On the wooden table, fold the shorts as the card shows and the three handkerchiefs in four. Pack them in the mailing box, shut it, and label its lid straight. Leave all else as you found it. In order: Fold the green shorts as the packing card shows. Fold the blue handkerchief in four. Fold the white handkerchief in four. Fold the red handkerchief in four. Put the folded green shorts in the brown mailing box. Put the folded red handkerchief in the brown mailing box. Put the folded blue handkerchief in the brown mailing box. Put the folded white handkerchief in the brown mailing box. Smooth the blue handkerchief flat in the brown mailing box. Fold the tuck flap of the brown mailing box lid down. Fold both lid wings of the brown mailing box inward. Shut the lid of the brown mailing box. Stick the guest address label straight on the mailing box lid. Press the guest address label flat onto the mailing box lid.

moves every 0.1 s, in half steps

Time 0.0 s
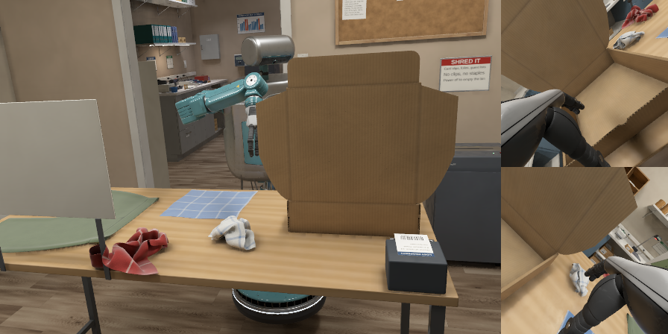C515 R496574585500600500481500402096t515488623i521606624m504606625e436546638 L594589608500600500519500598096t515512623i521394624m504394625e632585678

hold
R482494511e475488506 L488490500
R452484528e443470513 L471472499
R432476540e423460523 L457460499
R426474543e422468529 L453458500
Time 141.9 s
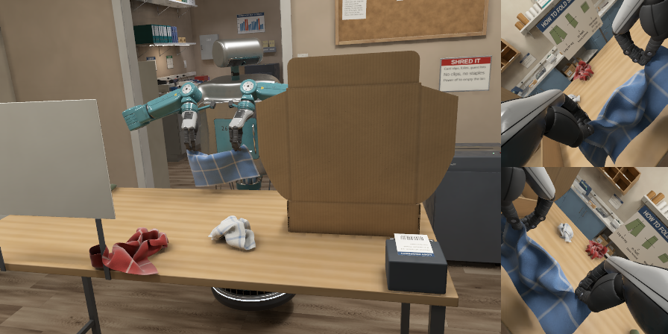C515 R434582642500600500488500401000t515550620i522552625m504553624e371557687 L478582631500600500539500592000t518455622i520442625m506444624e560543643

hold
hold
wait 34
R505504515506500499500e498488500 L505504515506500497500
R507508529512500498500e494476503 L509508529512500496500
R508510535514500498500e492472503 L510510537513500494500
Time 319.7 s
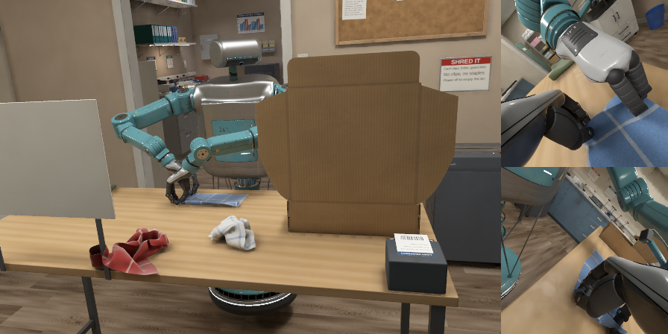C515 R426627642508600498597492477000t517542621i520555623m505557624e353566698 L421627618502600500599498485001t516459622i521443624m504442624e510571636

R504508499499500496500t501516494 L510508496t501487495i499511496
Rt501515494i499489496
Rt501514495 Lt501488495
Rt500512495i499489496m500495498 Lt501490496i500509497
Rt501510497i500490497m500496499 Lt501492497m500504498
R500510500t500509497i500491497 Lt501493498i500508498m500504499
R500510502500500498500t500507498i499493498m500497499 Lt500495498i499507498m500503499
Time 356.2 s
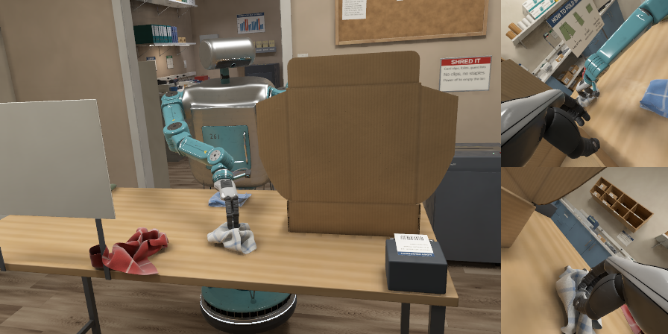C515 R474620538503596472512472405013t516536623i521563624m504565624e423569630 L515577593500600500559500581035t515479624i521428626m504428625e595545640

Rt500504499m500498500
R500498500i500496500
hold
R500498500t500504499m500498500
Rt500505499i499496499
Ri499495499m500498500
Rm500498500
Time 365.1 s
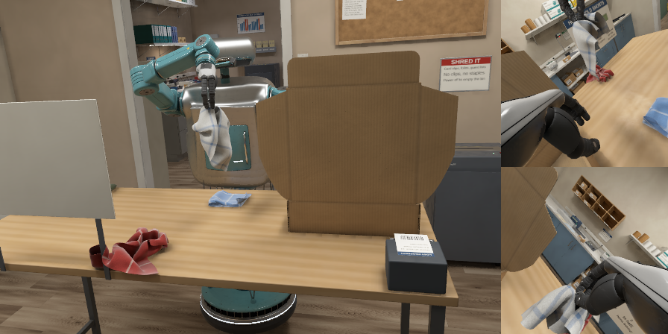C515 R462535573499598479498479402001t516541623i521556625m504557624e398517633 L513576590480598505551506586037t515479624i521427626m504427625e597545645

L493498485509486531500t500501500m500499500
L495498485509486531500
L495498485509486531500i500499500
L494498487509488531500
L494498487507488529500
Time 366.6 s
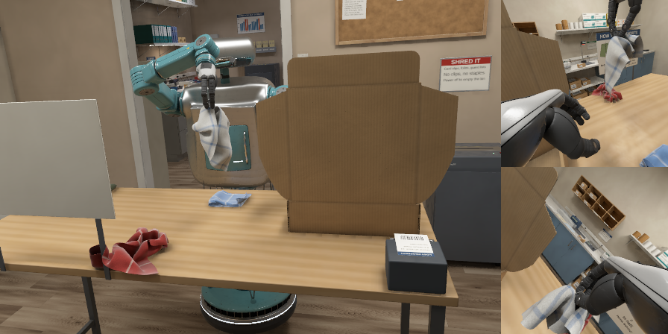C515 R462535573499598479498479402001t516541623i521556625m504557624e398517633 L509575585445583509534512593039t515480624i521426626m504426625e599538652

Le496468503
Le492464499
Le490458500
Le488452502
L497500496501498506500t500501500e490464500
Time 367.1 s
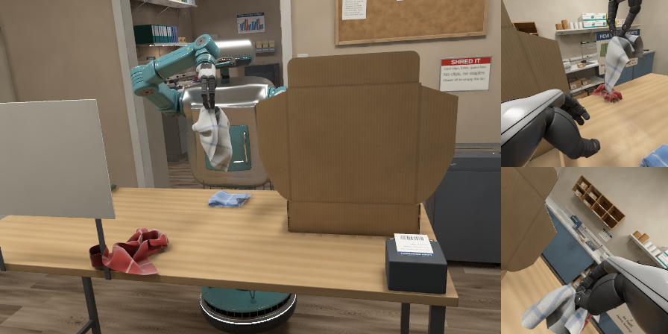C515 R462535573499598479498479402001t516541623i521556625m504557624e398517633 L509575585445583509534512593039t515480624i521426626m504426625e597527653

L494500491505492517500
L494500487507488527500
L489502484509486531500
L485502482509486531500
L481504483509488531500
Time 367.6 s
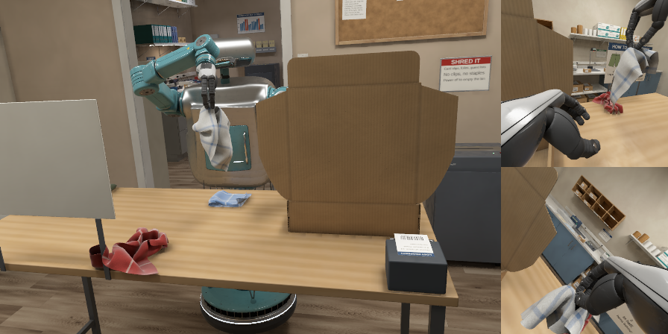C515 R462535573499598479498479402001t516541623i521556625m504557624e398517633 L506575582427568508521512597040t515481624i521426626m504426625e597530651

L481504485509488531500
L483506485509486529500
L483506483509486529500
L479504485509488531500
L479504483509486531500
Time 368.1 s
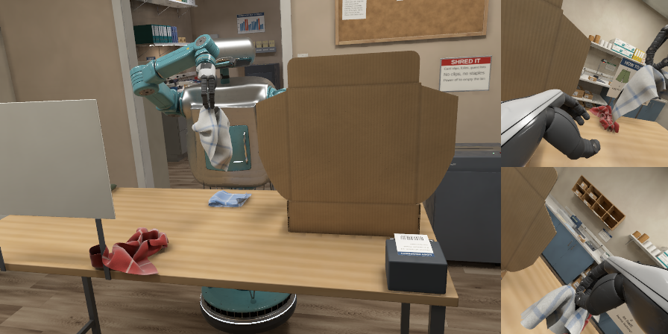C515 R462535573499598479498479402001t516541623i521556625m504557624e398517633 L500575577410544503507508599040t515481624i521426626m504426625e595532645

L481504483509486531500
L481506483509486531500
L483506485509486531500
L486506488506490523500
L491504493504494512500
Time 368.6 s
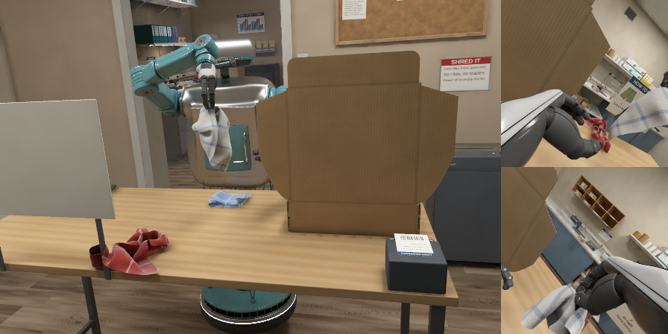C515 R462535573499598479498479402001t516541623i521556625m504557624e398517633 L495575573402519494494501600040t515481624i521426626m504426625e593538638

R500500500
hold
hold
hold
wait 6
L482504503498488502500i500499500m500499500
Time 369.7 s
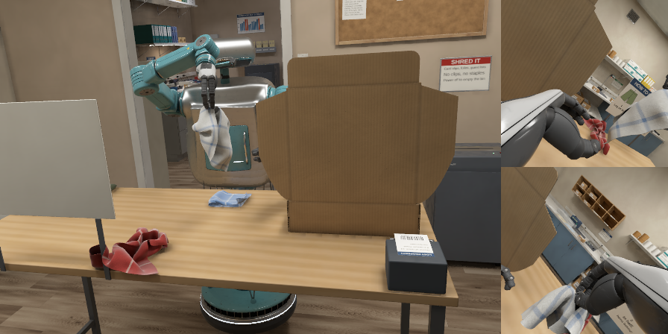C515 R462535573499598479498479402001t516541623i521556625m504557624e398517633 L495575573402518493493500600040t515481624i521426626m504426625e593537636

L466510506498476502500t500501500m500498500
L461518506500468500500
L463518506502466500500t500502500i500498500m500498500
L463518506502468500500m500499500
L461516506500470498500
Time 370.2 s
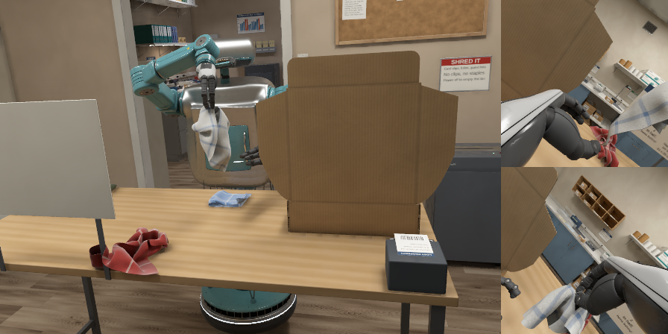C515 R462535573499598479498479402001t516541623i521556625m504557624e398517633 L486579573407517468467500595043t515482624i521424626m504424625e575528617

L459514499500482498500
L460510488500494500500
L461506482
L461506482
L459506482
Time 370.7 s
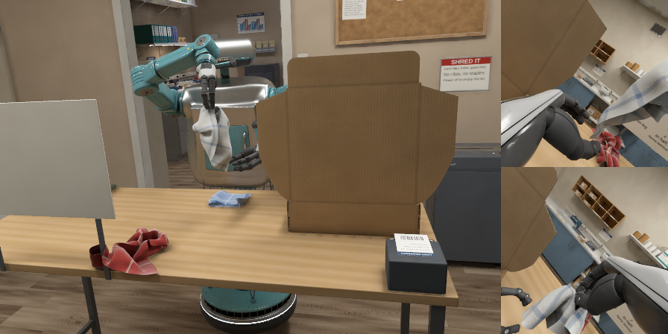C515 R462535573499598479498479402001t516541623i521556625m504557624e398517633 L475581570410518461460500592044t515483624i521423626m504424625e560529606

L463508484
L478504489
hold
L500500500
hold
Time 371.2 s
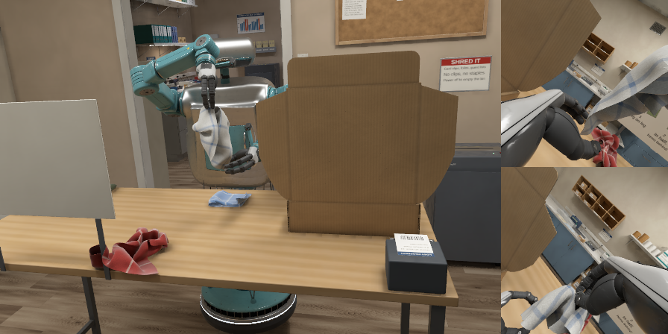C515 R462535573499598479498479402001t516541623i521556625m504557624e398517633 L470582568410518461460500592044t515483624i521423626m504424625e554530603

hold
hold
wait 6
L497500496t501499500i500502500
L495502495t501495499i500505499m500502499
L497502494t500498500i500503500m500502500
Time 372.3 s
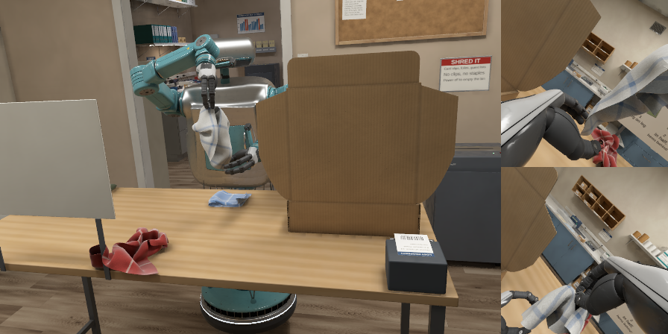C515 R462535573499598479498479402001t516541623i521556625m504557624e398517633 L469583567410518461460500592042t515481624i521425626m504424625e554530603

L500502498t500496500i500506500m500505500
hold
Lt500497501m500505500
Lt500499500m500501500
Lt500495499i500504499m500502499
Lt500499500i499500500m500500501
Lt500498500i500502500m500502500
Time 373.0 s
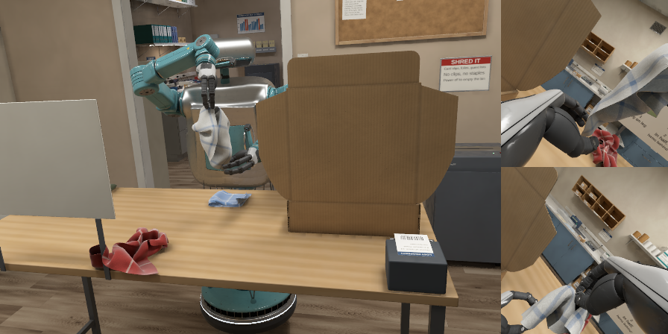C515 R462535573499598479498479402001t516541623i521556625m504557624e398517633 L469583567410518461460500592029t515475624i521433625m504430625e554530602

Lt500497500i500501500m500504500
Li500503499m500501499
Lt500499500i500501500m500502500
Li500501500
Lt500496499i500503500m500502500
Lt500501500i499500500m500499500
Lt500496500i500502500m500501500
Lt500501501m500502500
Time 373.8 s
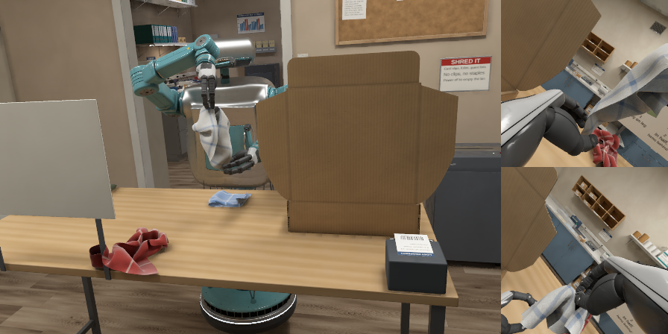C515 R462535573499598479498479402001t516541623i521556625m504557624e398517633 L469583567410518461460500592022t515471624i521436625m504433625e554530602

Lt500497500m500505500
Lt500499500i500501500m500501500
Lt500494498i500504499m500501499
Lt500501500i500499500m500499500
Lt500498500i500501500m500502500
Lt500495499i500503499m500503500
Lt501492498i500505499m500504499
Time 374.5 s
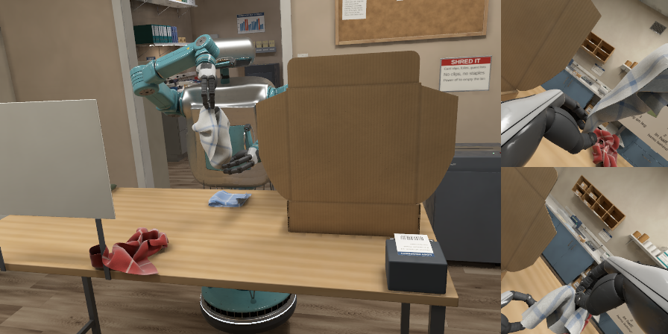C515 R462535573499598479498479402001t516541623i521556625m504557624e398517633 L469583567410518461460500592016t515469624i521438625m504437625e554530602

Lt500501501i500500501m500501501
Li500497501m500499500
Lt500501500i500499500m500501500
Lt499501500i500499500m499500500
Lt500497499i500503499m500501500
Lt500494499i500505499m500502500
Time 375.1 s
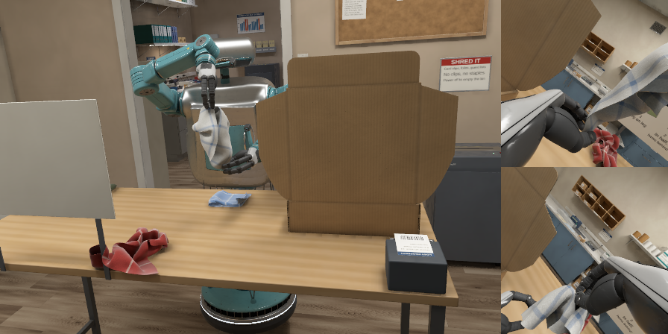C515 R462535573499598479498479402001t516541623i521556625m504557624e398517633 L469583567410518461460500592012t515466623i521439625m504439625e554530602

Lt501492498i500506498m501503499
hold
Lt499505501i500496501m500499500
Lt499503501i500497501m500500501
Lt500499500i500500501m500501500
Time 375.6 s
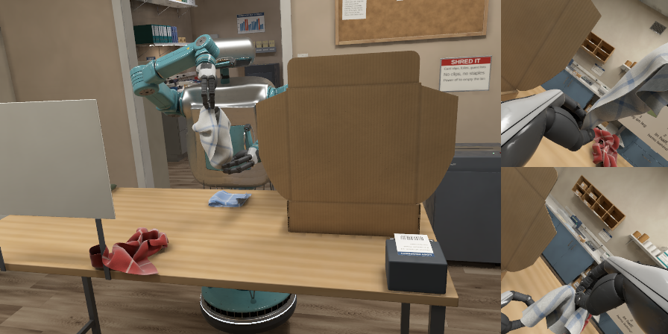C515 R462535573499598479498479402001t516541623i521556625m504557624e398517633 L469583567410518461460500592007t515463623i521442624m504441625e554530602

Lt501494498i500504499m500502499
Lt500497500i500502500m500501500
Lt499503502i500500501m500501501
Lt499504502i500498501m500499501
Lt500498499i500502499m500502499
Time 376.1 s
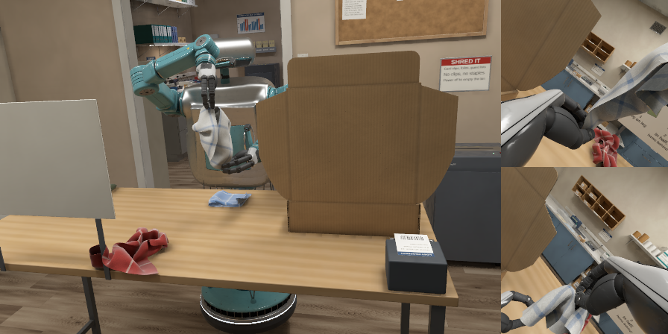C515 R462535573499598479498479402001t516541623i521556625m504557624e398517633 L469583567410518461460500592003t515461623i521444625m504442625e554530602

Lt501491497i499506498m500503498
Lm500503499
hold
hold
Li500504499
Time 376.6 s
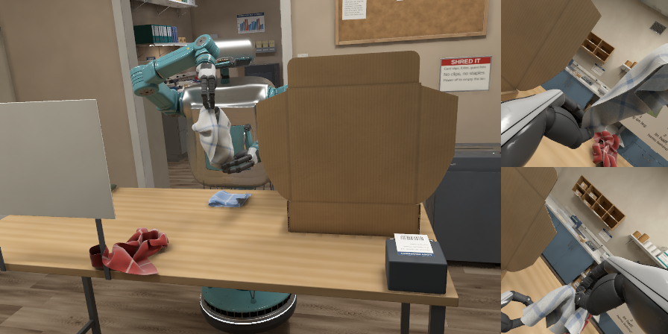C515 R462535573499598479498479402001t516541623i521556625m504557624e398517633 L469583567410518461460500592000t515459623i520445624m504445624e554530602

Lm500501500
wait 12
Li500505498
hold
hold
hold
hold
Lm500501500
hold
hold
hold
hold
hold
hold
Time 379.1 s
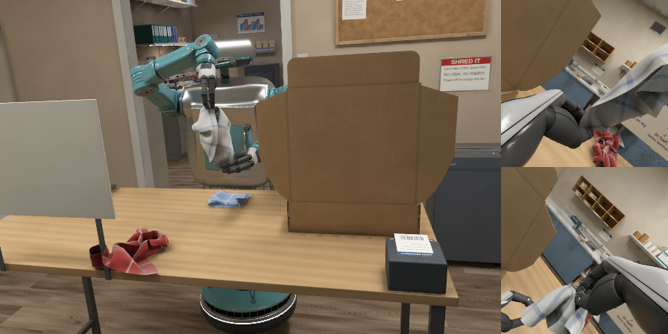C515 R462535573499598479498479402001t516541623i521556625m504557624e398517633 L469583567410518461460500592000t515458623i521445625m504446624e554530602

hold
hold
hold
hold
hold
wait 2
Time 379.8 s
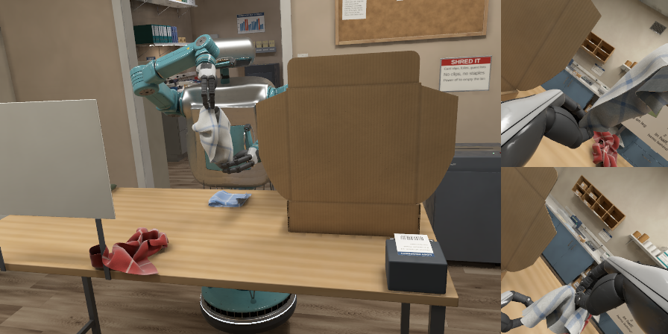C515 R462535573499598479498479402001t516541623i521556625m504557624e398517633 L469583567410518461460500592000t515459623i521445625m504446624e554530602

hold
hold
hold
hold
hold
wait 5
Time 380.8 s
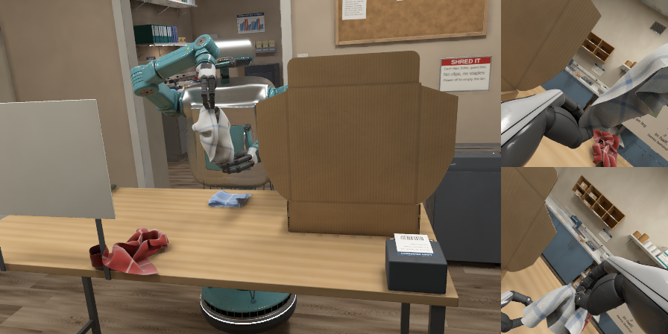C515 R462535573499598479498479402001t516541623i521556625m504557624e398517633 L469583567410518461460500592000t514458623i521445624m504446624e554530602

hold
hold
hold
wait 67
R488502504 L508490499499510496500
R475504506 L518482497501522494500
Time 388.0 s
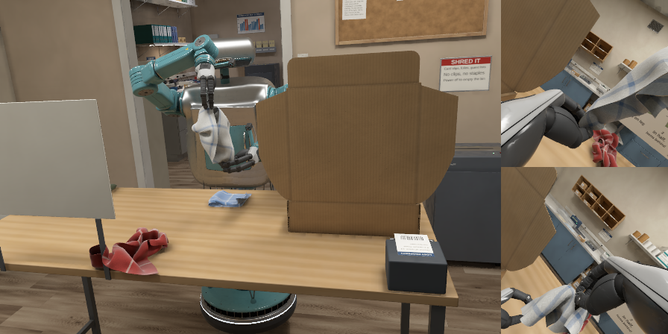C515 R460535573499598479498479402001t516541623i521556625m504557624e397517633 L470582567408519465465501593000t514458622i521446624m504446624e555529603

R469504509 L522478498503528491500
R471504509 L520478499502530489500
R471506507 L520478497500530490500
R471506507 L520478497501528492500
R471504509 L520480499503528491500
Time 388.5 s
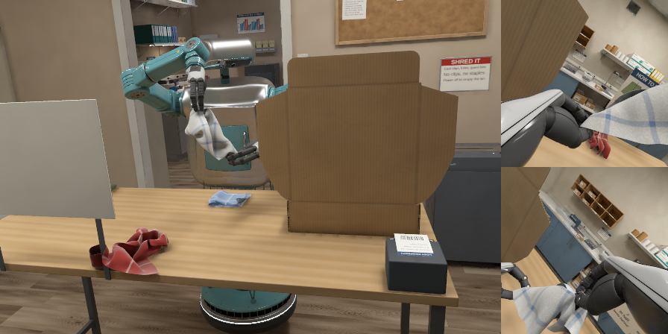C515 R453536575499598479498479402001t516541623i521556625m504557624e389519635 L475577567404526488488501599000t514457622i521446624m504446624e571523615

R471504509 L520480499502528489500
R471504509 L518478499500530490500
R471506509 L518478499500528490500
R477508506 L516474497499518482500
R483510505 L508466499494508475500
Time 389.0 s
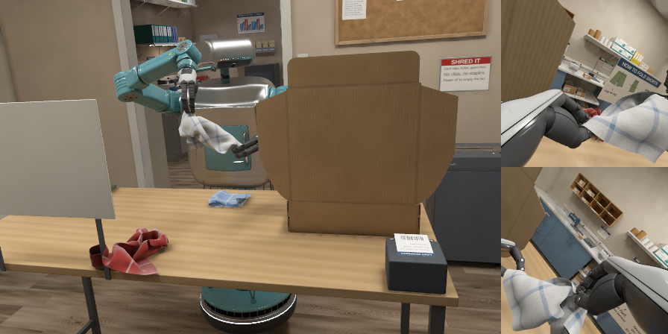C515 R446538577499598479499479402001t516541623i521556625m504557624e382521636 L480571568409540510512501599000t514457622i521446624m504446624e581527624

R485510507 L502460502489506471500
R483512505 L502460502489506471500
R485512505e481504509 L504460501491506471500
R487512504 L504460501491504471500
R485512507 L502460502491504471500
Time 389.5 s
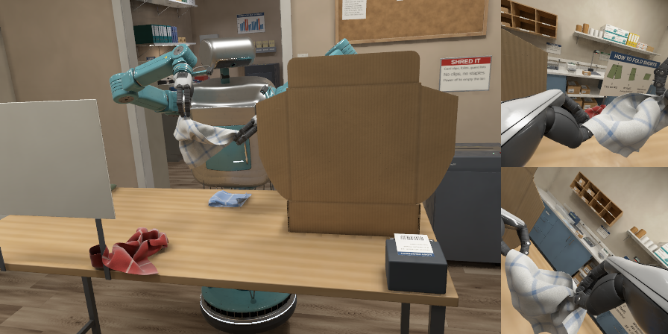C515 R442541579499598479499479402001t516541623i521555625m504557624e377522638 L482561568423563510517506598000t514457622i521446624m504446624e574506629

R485512507 L502462502491504471500
R485512505 L502462500489506471500
R487510504 L502462502489506469500
R487512504 L500460502491506471500
R485512505 L499460504491506471500e479472520
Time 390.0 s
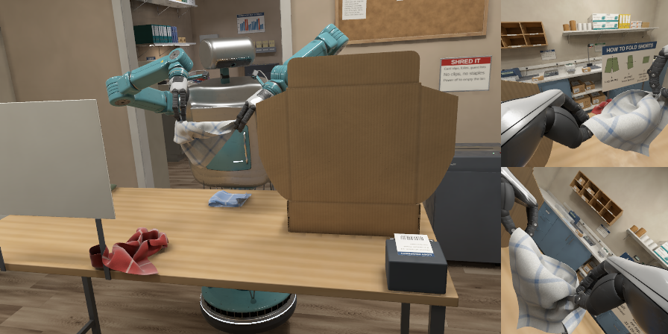C515 R438544580499598479498479402001t516541623i521555625m504557624e373525639 L483552568441580507524509597000t514457622i521446624m504446624e567494636

R490510504 L496458503489504471500e482478515
R498506502 L492454503489504471500e482482511
R500504502 L488450504491506471500e481484505
R500504502 L489452506491506471500e480486501
R500504502 L488452504492506473500e478486500
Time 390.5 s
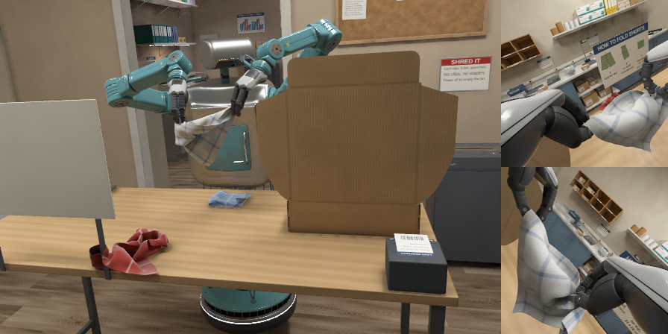C515 R437546580499598479498479402001t516541623i521555625m504557624e372526640 L482539569467594501531510594000t514457622i521446624m504446624e562489639

R501504504 L488454504492504473500e475488498
R500504502 L489454506491504471500e473488494
R500504502 L489452506489506471500e474490492
R500504502 L487452506489506471500e477500482
R500506502 L489458506492506475500e481510471
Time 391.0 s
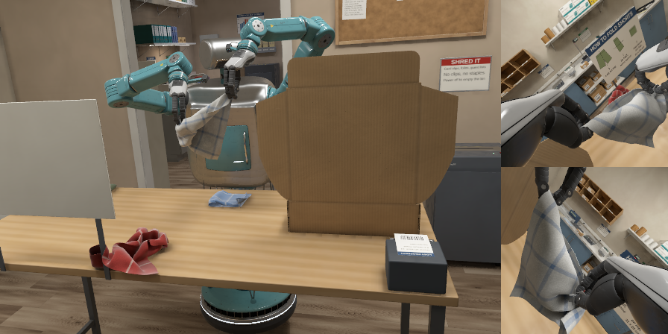C515 R437547581499598479498479402001t516541623i521555625m504557624e372527640 L480528570490599494537509592000t514457622i521446624m504446624e555486636

L494474501495502485500e490508477
hold
hold
R500500502 L500500502
hold
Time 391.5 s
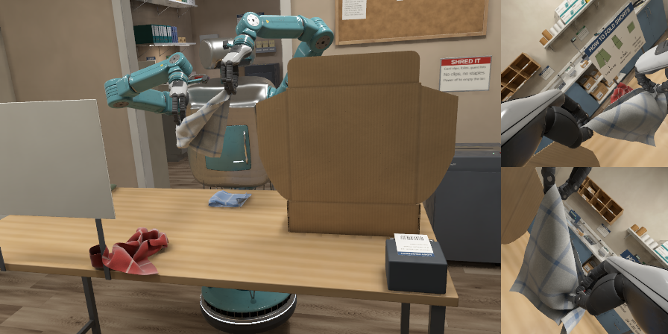C515 R437547581499598479498479402001t516541623i521555625m504558624e371527640 L480525570496600492539509592000t514457622i521446624m504446624e554487633

hold
L500500500
hold
hold
hold
R504500499
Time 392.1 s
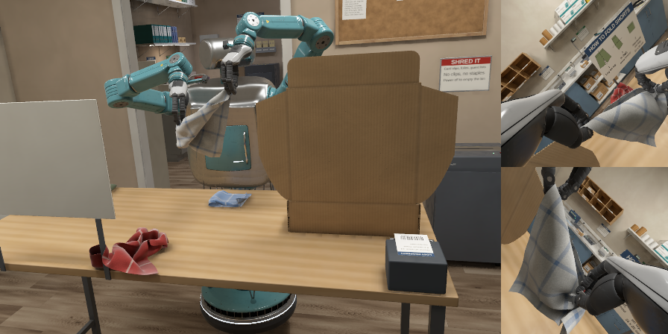C515 R437547581499598479498479402001t516541623i521555625m504557624e371527640 L480525570496600492539509592000t514457622i521446624m504446624e554487633

R508500499t500504499i499497499
R508498497t500495501i500504500m500504501
R502492498t500493501m500503501
R496484501t500486501i500511501m500509501
R490476504t500484501i500514501m500512501
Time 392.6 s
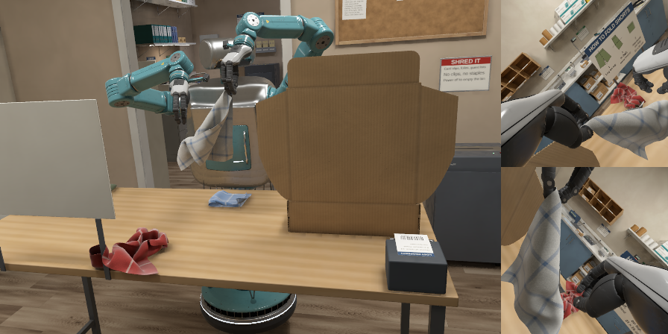C515 R438546581499598479498479402011t516534624i521560625m504561625e372526639 L480525570496600492539509592000t514457622i521446624m504446624e554487633

R479474506t500485500i500514500m500513500
R473478507i500509500
R480486503t500495500
R492494501
hold
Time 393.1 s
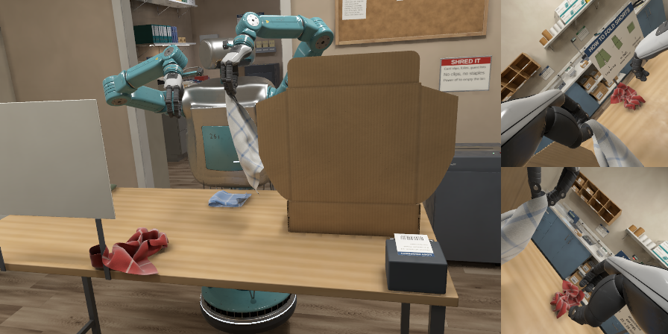C515 R433541582499598479498479402040t515519624i521574625m504574625e370525642 L480525571496600492539509592000t514457622i521446624m504446624e554487633

hold
hold
hold
hold
hold
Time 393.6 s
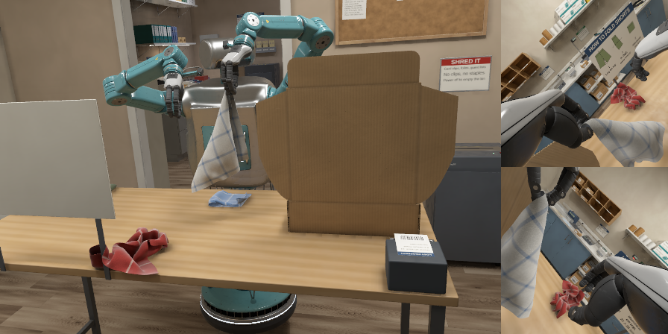C515 R433541582499598479498479402040t515519624i521574625m504574625e370524642 L480525570496600492539509592000t514457622i521446624m504446624e554487633

hold
hold
hold
hold
hold
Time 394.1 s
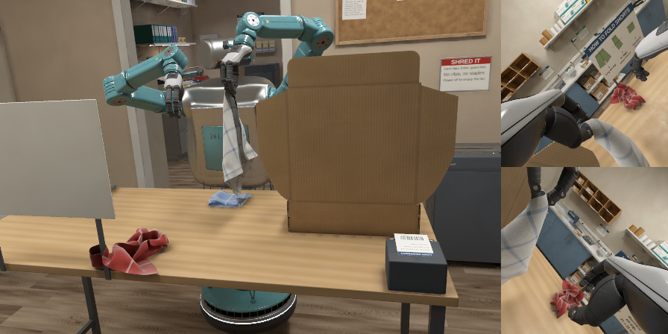C515 R433541582499598479498479402040t515519624i521574625m504574625e370524642 L480525570496600492539509592000t514457622i521446624m504446624e554487633

hold
hold
hold
hold
hold
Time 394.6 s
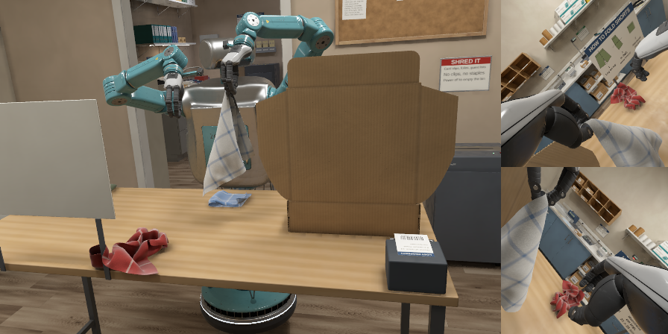C515 R433541582499598479498479402040t515519624i521574625m504574625e370524642 L480525570496600492539509592000t514457622i521446624m504446624e554487633

hold
hold
hold
hold
hold
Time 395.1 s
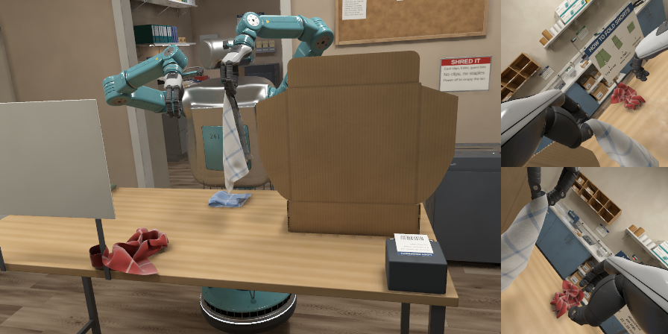C515 R433541582499598479498479402040t515519624i521574625m504574625e370524642 L480525570496600492539509592000t514457622i521446624m504446624e554487633

hold
hold
hold
hold
hold
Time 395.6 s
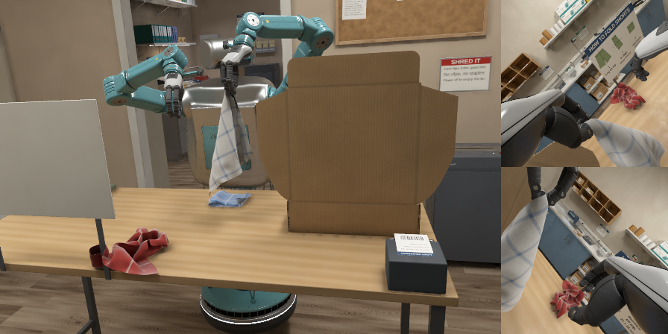C515 R433541582499598479498479402040t515519624i521574625m504574625e370524642 L480525570496600492539509592000t514457622i521446624m504446624e554487633

hold
hold
hold
hold
hold
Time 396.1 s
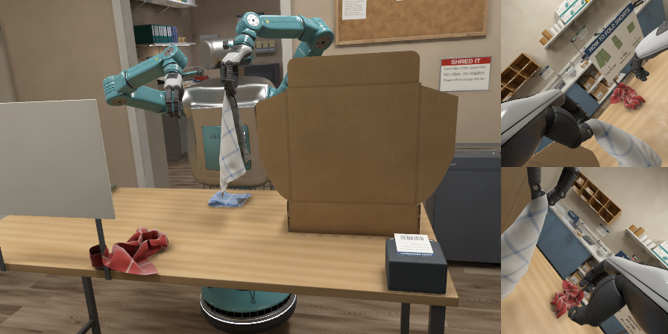C515 R433541582499598479498479402040t515519624i521574625m504574625e370524642 L480525570496600492539509592000t514457622i521446624m504446624e554487633

hold
hold
hold
hold
hold
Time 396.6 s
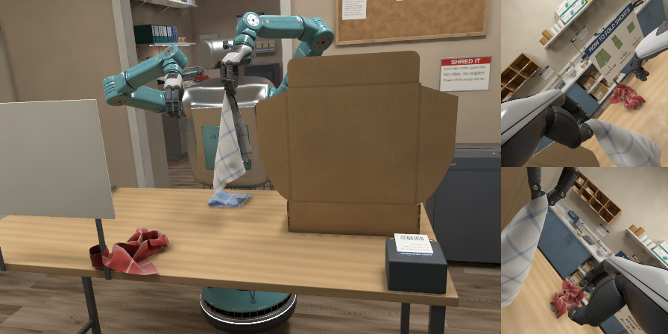C515 R433541582499598479498479402040t515519624i521574625m504574625e370524642 L480525570496600492539509592000t514457622i521446624m504446624e554487633

hold
R494510503498502486500
R491518506498504474500
R487524508499504468500e455538522
R489522508497502468500
